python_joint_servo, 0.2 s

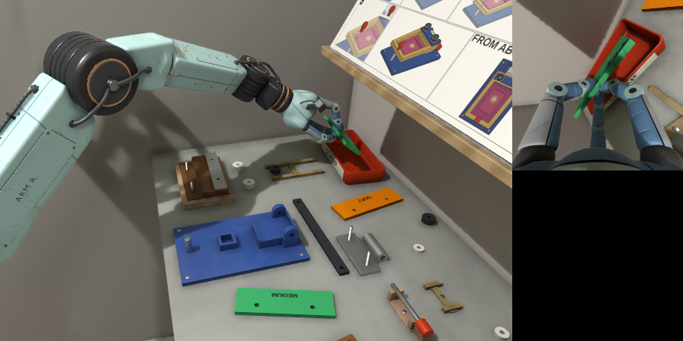R joints -16 29 71 -67 36 -99, 764 80 87, 77 -31 -56, -52 20 -83, 4, tips 0 -12 145, 5 6 144, -7 6 143. Torso joints 54. Base. Camera 145 -558 523, 45 72 -53, 85 -53 0
arm.servo_j([-0.284, 0.504, 1.233, -1.168, 0.633, -1.723])
arm.gripper.move(0.004)
arm.move_thumb(0.000, -0.012, 0.145)
arm.move_index(0.005, 0.006, 0.144)
arm.move_middle(-0.007, 0.006, 0.143)
torso.move(0.054)
base.move(0.000, 0.000, 0.000)

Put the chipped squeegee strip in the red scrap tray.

arm.servo_j([-0.283, 0.511, 1.223, -1.177, 0.633, -1.716])
arm.gripper.move(0.001)
arm.move_thumb(0.000, 0.003, 0.137)
arm.move_index(-0.004, -0.009, 0.135)
arm.move_middle(0.002, -0.006, 0.135)
